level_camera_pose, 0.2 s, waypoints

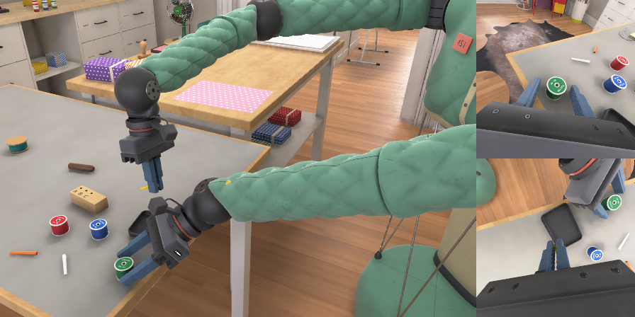R -173 478 701, 11 98 -16, -51 -9 -86, 6. L -205 550 537, -80 53 -28, -33 0 94, 58. Camera 573, 0 50 86, 100 -1 0
R457619425511598484449491414006 L449638384420553472467500594058

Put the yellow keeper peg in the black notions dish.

R457620425511598484449491414000 L453634385
